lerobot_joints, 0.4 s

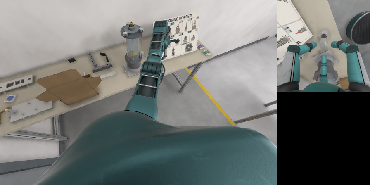R joints 33 63 44 -14 -69 -158, 608 -373 905, 0 0 -100, -58 81 0, 46, tips 0 -31 152, 28 16 153, -27 16 152. Torso joints 585. Base. Head -20 62. Camera 90 -22 1461, 44 -16 -88, -34 -94 0
{"j1.pos": 33.0, "j2.pos": 62.7, "j3.pos": 43.8, "j4.pos": -14.4, "j5.pos": -69.1, "j6.pos": -158.0, "grip.pos": 31, "thumb_x.pos": 0.0, "thumb_y.pos": -31.4, "thumb_z.pos": 152.5, "index_x.pos": 27.5, "index_y.pos": 15.9, "index_z.pos": 152.6, "middle_x.pos": -27.0, "middle_y.pos": 15.6, "middle_z.pos": 152.5, "t1.pos": 585.4, "forward.pos": 0.0, "left.pos": 0.0, "turn_left.pos": 0.0, "pan.pos": -20.0, "tilt.pos": 62.0}

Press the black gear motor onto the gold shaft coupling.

{"j1.pos": 33.0, "j2.pos": 61.2, "j3.pos": 38.8, "j4.pos": -15.2, "j5.pos": -62.7, "j6.pos": -156.1, "grip.pos": 31, "thumb_x.pos": 0.0, "thumb_y.pos": -31.5, "thumb_z.pos": 152.5, "index_x.pos": 28.4, "index_y.pos": 16.4, "index_z.pos": 152.6, "middle_x.pos": -27.1, "middle_y.pos": 15.6, "middle_z.pos": 152.4, "t1.pos": 585.4, "forward.pos": 0.0, "left.pos": 0.0, "turn_left.pos": 0.0, "pan.pos": -20.0, "tilt.pos": 62.0}
